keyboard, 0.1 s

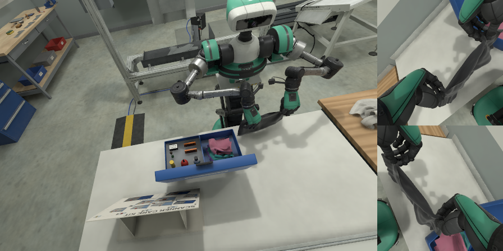R 221 776 586, -17 96 23, 58 29 -77, 0, tips 15 39 123, 20 52 125, 4 50 124, -13 47 122, -28 49 109. L 408 773 650, -1 96 27, -1 -27 96, 0, tips 15 -44 122, 21 -57 125, 4 -55 124, -13 -52 121, -27 -54 109. Base. Camera 1781, -11 78 61, 99 14 0

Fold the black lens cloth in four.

R> f7 i1 L> f7 s1 i1
